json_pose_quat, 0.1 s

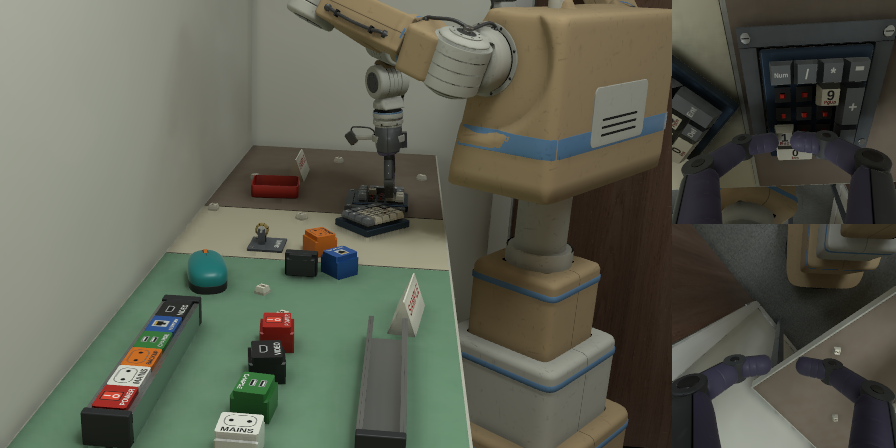R 312 -264 1053, 0 0 -100, 0 100 0, 20, tips 0 -19 130, 0 18 130. L 292 108 880, -6 -5 -100, 63 -77 0, 9, tips 0 14 130, 0 -12 130. Base. Camera -742 1333 1355, 66 -68 -32, -71 -70 4
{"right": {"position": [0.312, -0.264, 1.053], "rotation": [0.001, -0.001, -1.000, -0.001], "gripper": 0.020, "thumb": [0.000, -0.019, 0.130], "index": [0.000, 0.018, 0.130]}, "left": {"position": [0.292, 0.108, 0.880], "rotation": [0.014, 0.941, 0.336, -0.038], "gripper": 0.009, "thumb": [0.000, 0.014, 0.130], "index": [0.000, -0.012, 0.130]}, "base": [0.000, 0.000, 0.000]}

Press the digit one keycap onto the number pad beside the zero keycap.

{"right": {"position": [0.313, -0.264, 1.053], "gripper": 0.021}, "left": {"position": [0.291, 0.108, 0.883], "gripper": 0.012, "thumb": [0.000, 0.016, 0.130], "index": [0.000, -0.013, 0.130]}}
